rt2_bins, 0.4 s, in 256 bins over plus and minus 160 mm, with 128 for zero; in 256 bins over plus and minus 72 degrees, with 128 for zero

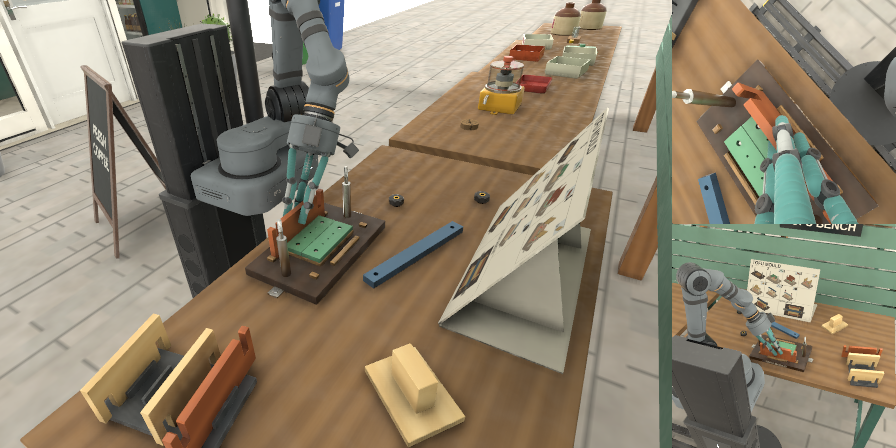R 274 -107 72, 1 -52 -85, -100 0 0, 23. Base. Camera 746 -681 546, -45 69 -56, 85 52 -4

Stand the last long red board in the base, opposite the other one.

0 128 128 128 128 128 128 181 128 128 128
